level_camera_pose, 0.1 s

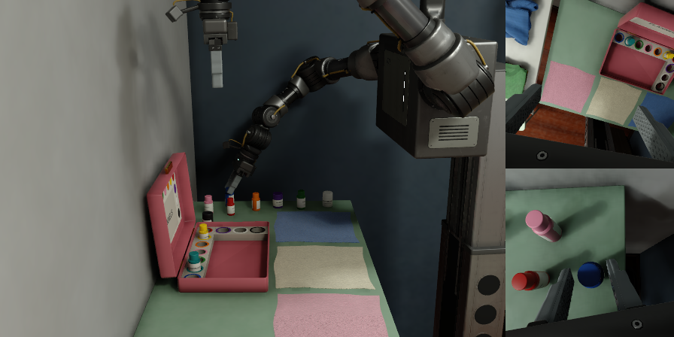R -98 657 1888, -50 86 -10, -19 0 98, 40. L -78 166 1188, 0 100 0, -6 0 100, 110. Camera 723, -1 30 96, 100 2 0
R476664722450586490481500598040 L480542547500600500494500600110

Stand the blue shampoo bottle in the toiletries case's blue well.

R476664722450586490481500598037
